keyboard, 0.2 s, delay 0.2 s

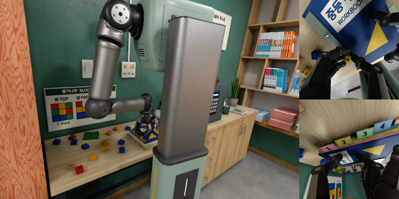R 34 476 997, -46 85 -25, 40 -6 -92, 32, tips 0 -26 144, 23 103 129, 0 24 147, -23 103 129. L -17 470 886, -5 100 0, 99 5 -15, 15, tips 0 14 142, 23 -3 141, 0 -19 146, -23 -14 145. Base. Camera 534, 2 26 97, 100 -7 0

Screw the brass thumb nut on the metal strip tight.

R> z2 L> d1 s3 e26 x15
